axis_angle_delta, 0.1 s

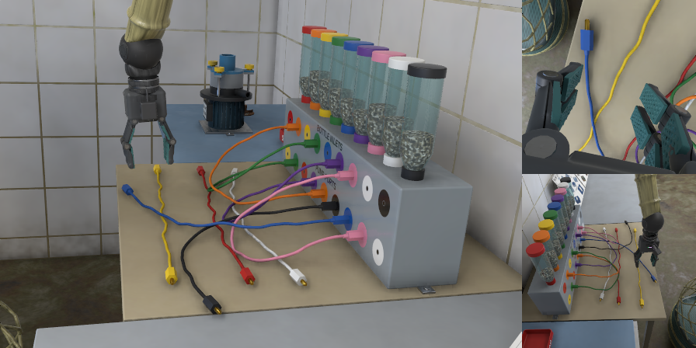R 538 -50 97, 7 0 -100, 100 -1 7, 70. Base. Camera 327 -1335 503, 32 89 -32, 94 -32 5

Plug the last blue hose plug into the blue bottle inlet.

position: -2.3 0.9 -1.2; rotation: 0.23 0.34 0.91 9.3
base: 0.0 0.0 0.0
